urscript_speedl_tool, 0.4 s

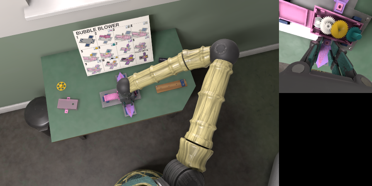R -73 1358 452, 0 100 0, 97 0 26, 27. Base. Camera 2141, 0 94 35, 100 0 0

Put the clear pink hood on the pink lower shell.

speedl(in_tool([0.010, -0.041, -0.133, 0.01, 0.09, -0.16]), a=5)
rq_move(102)
set_base([0.000, 0.000, 0.000])
